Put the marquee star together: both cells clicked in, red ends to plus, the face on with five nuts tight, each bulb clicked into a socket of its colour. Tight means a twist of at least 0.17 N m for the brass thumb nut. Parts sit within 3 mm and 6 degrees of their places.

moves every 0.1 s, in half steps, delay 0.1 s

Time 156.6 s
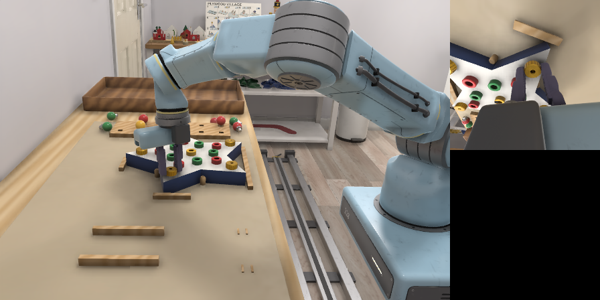C522 R477591442504599490413499451024e528520388

hold
hold
R500500500500498500510
R500500500500498500507
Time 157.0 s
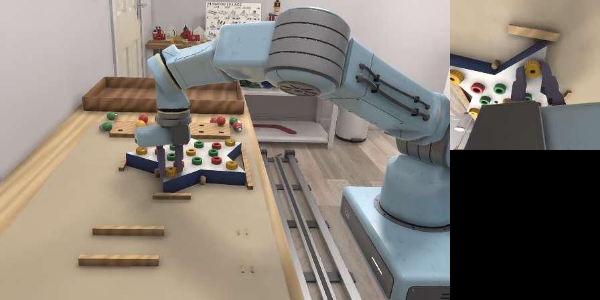C522 R477592442504599490409499459024e528521387

hold
R498500500
R498500500500492500500
R501500504500468500500
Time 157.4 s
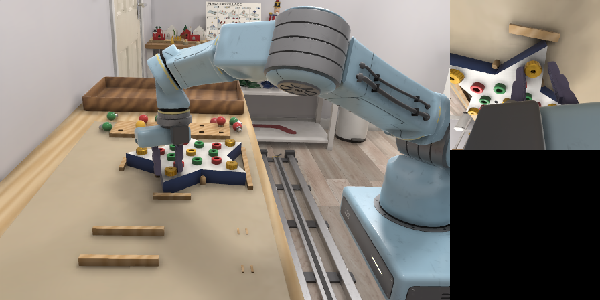C522 R477592442504599490409499458034e528521387

R500500508502440500500
R495500511501414502500
R489500510501398502500
R488500507502394500500
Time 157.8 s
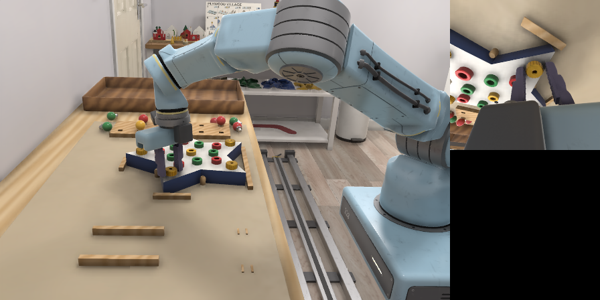C522 R477592443506600493434499425031e528516391

R487500503500392500500
R487500503500392502500
R485500501500392502500e508470527
R487500495500394502500e508472525
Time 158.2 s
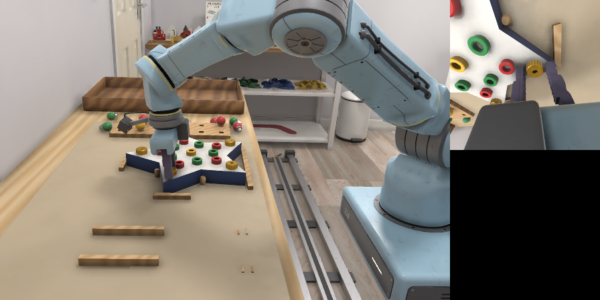C522 R474592444508600500509500400031e529508398

R487500493500392502500
R490498491500392502500
R491500487498392500500
R495500486498394500500
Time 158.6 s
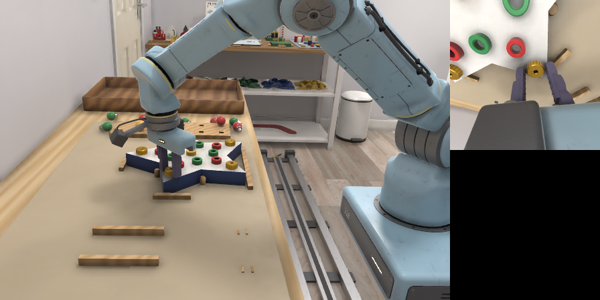C522 R471592443503600505579501439031e532501405

R497500487498394500500
R501500486498392500500
R501500486498392500500
R505498487498392500500
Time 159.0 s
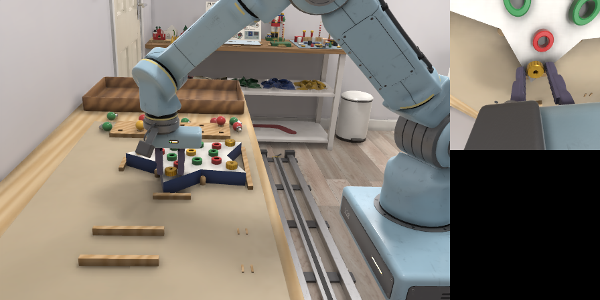C522 R471592440499600505599500515031e534494414

R509500488498392500500
R511500490500392500500
R512500493500392498500
R514500495500394498500
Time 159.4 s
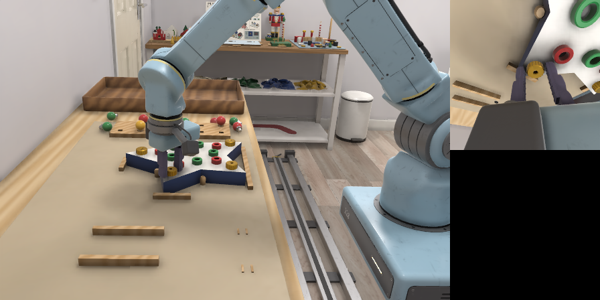C522 R472591438496600502556501583031e536489424

R515500499499394498500
R514500501500394498500
R514500503500392498500
R513500505500392498500
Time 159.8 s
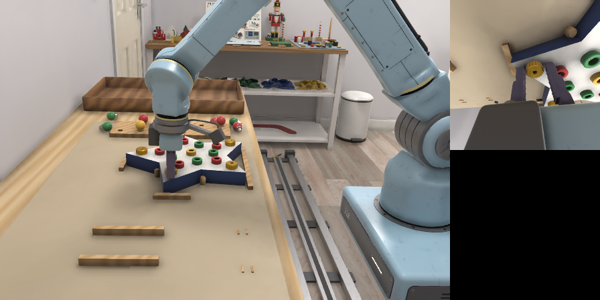C522 R475591437497600499480500598031e538487434

R512500509500392498500e505498538
R510500511500392498500e504500536
R507500512502392500500
R503500515502392500500
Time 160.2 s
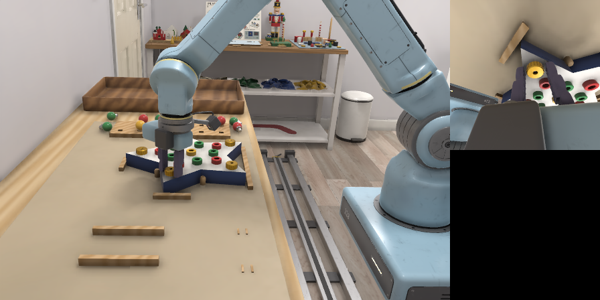C522 R478591439499600498415500552031e539486443

R501500513502396500500
R495500511502414500500
R494500507500438500469
R495500503500468500500
